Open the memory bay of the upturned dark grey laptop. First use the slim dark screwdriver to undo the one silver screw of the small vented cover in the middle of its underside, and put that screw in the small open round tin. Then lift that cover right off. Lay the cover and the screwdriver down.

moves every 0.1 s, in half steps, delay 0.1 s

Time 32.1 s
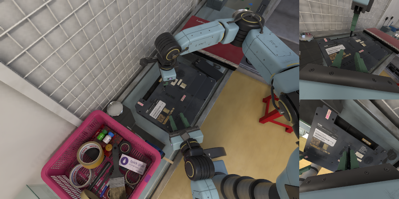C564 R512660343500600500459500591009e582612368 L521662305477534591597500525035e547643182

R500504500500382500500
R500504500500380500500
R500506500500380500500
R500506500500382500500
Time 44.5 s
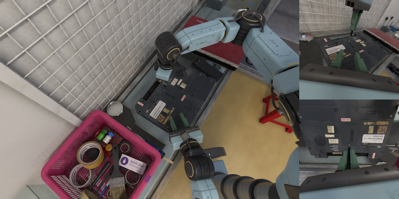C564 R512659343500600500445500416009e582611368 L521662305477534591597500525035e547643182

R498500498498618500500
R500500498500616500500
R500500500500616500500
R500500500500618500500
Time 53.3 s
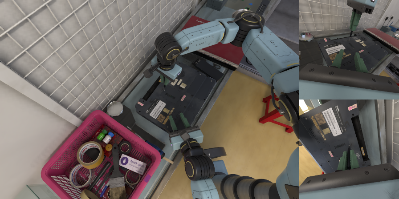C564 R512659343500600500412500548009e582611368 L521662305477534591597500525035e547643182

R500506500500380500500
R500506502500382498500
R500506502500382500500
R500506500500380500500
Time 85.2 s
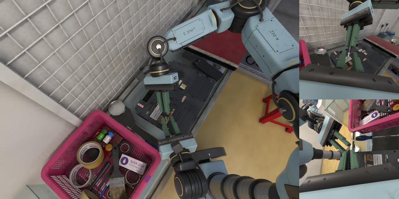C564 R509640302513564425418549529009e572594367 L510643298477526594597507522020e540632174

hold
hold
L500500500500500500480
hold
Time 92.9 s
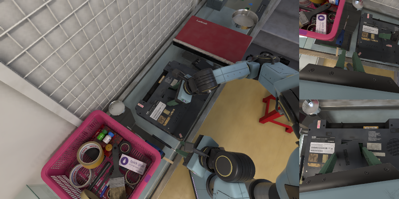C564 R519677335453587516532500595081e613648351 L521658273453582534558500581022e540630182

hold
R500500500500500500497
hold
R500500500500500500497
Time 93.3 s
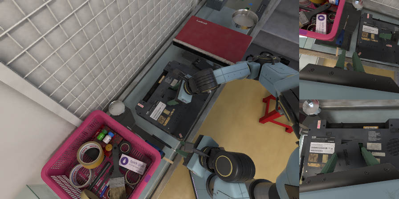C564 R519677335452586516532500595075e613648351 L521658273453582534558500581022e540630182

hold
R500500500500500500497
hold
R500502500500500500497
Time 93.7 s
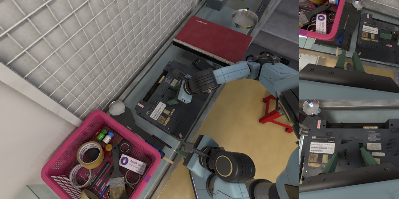C564 R519677335452586516532500595070e613648351 L521658273453582534558500581022e540630182

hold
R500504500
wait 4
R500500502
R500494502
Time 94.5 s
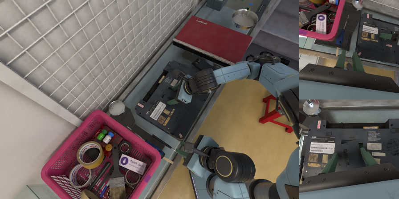C564 R519677335452586516532500595069e614648350 L521658273453582534558500581022e540630182

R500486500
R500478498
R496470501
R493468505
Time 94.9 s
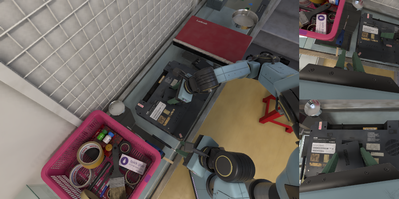C564 R519673335452586516532500595069e612647352 L521658273453582534558500581022e540630182

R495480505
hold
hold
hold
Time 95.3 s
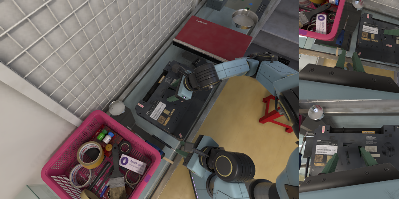C564 R518670335452586516532500595069e610646353 L521658273453582534558500581022e540630182

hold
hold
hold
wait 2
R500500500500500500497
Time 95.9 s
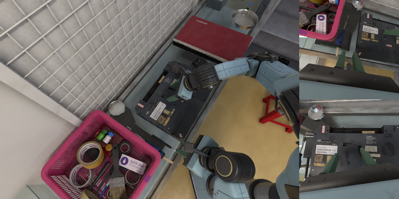C564 R518670335452586516532500595067e610646353 L521658273453582534558500581022e540630182

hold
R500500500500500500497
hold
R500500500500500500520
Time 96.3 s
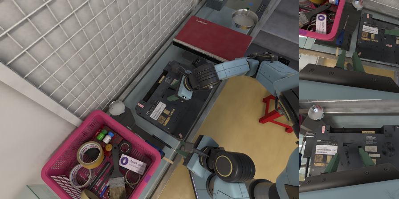C564 R518670335452586516532500595060e610646353 L521658273453582534558500581022e540630182

R502506500
R502512498
R502520498
R504524497
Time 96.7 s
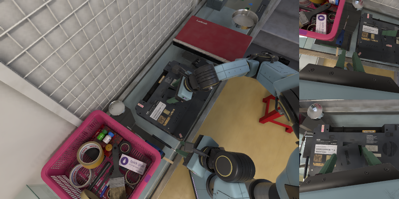C564 R519672335452586516532500595080e611647352 L521658273453582534558500581022e540630182

R504524499
R502518500
R502510498
hold
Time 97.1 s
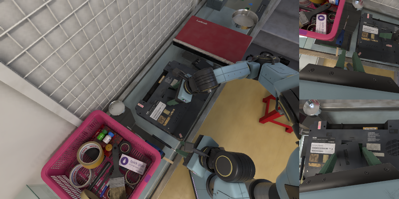C564 R519676335452586516532500595080e613648351 L521658273453582534558500581022e540630182

R500500500
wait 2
R500502500
hold
R500504500
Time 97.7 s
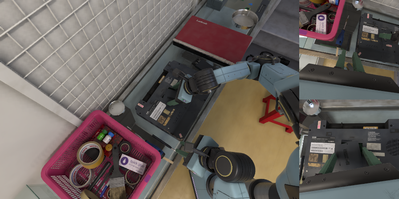C564 R519676335452586516532500595080e613648350 L521658273453582534558500581022e540630182

hold
R500504500
R500504500500500498485
hold
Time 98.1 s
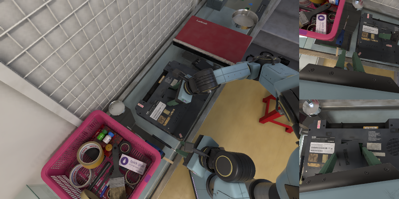C564 R519677335452586516532500595079e613648350 L521658273453582534558500581022e540630182

hold
R500504502500500500500
hold
R500504502500500500496
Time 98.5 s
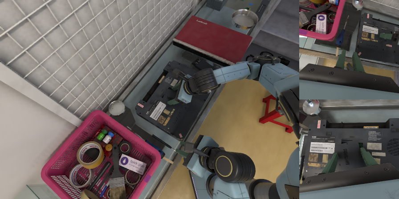C564 R519677335452586515532501595069e614648350 L521658273453582534558500581022e540630182

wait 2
R500502502
R500496500
R500490500
R500484500
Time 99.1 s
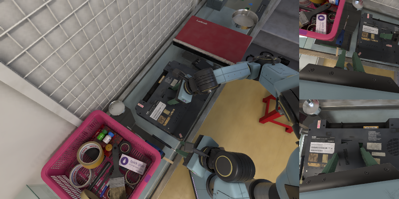C564 R519676335452587515532500595069e613648350 L521658273453582534558500581022e540630182

R500480500
R500478500
R500484500
hold
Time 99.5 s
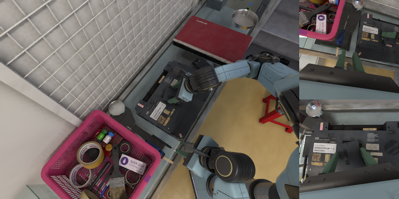C564 R519672335452586516532500595069e612647351 L521658273453582534558500581022e540630182

R500500500
hold
R496500503
R484500511500504500500
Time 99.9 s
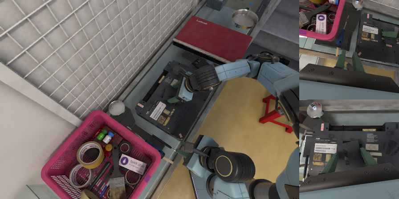C564 R519672335452587515532500595069e612647352 L521658273453582534558500581022e540630182

R466500523500508500500
R444500539500512500500
R428498550500516500500
R420498554500518500500
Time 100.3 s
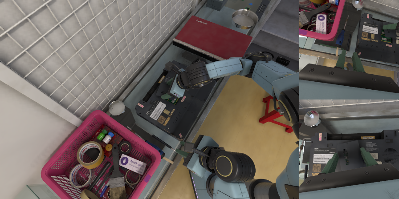C564 R508672342454587519540500592069e601646354 L521658273453582534558500581022e540630182

R420498554500518500500
R422498553500518500500
R422500553500518502500
R430508548500516502500
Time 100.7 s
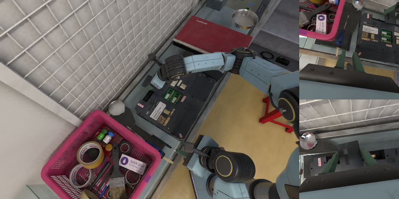C564 R491672354457587525552500586069e585642357 L521658273453582534558500581022e540630182

R440522540500514500500
R466540523
R489556508
R500556500500500502500
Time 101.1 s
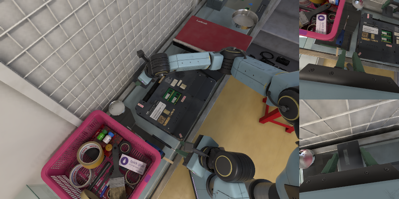C564 R483679360459587528557500582069e579642355 L521658273453582534558500581022e540630182

R502542498
R500526498 L500500500
R500514498
R500504500
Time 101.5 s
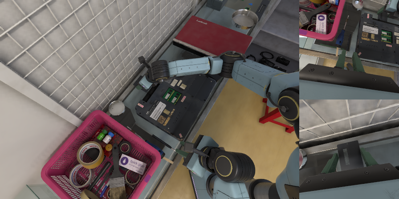C564 R483686360459587528557500582069e580645354 L521658273453582534558500581022e540630182

hold
R500502500
hold
R500502500500500500516
hold
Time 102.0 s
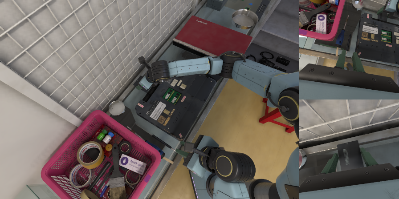C564 R483686360459587529557500582076e580645354 L521658273453582534558500581022e540630182

hold
hold
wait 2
R500484502
R502462502
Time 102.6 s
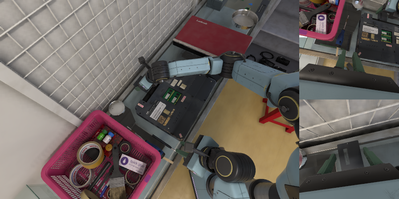C564 R484686360459587529557500582085e580645354 L521658273453582534558500581022e540630182

R509438494
R521426484
R532424478
R540428472
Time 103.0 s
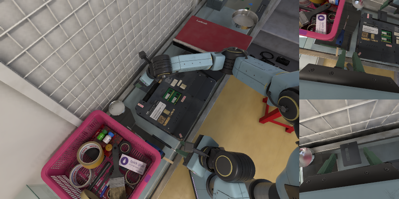C564 R487672358459586529557500582085e581640358 L521658273453582534558500581022e540630182

R544430472
R542432472
R534444477
R525460483e501484508
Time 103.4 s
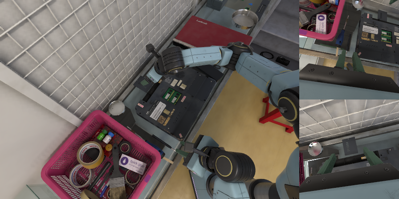C564 R495657352459586529557500582085e584637359 L521658273453582534558500581022e540630182

R513478492e501486508
Re501492504
hold
hold
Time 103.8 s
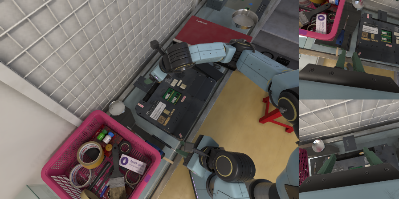C564 R498653350459587529557500582085e584635360 L521657273453582534558500581022e540630182

hold
hold
hold
hold
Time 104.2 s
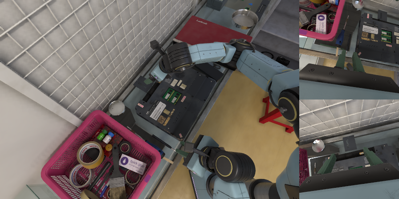C564 R498653350459587529557500582085e584635360 L521658273453582534558500581022e540630182

hold
hold
hold
hold
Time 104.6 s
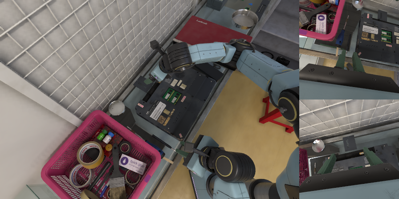C564 R498653350459587529557500582085e584635360 L521658273453582534558500581022e540630182

done
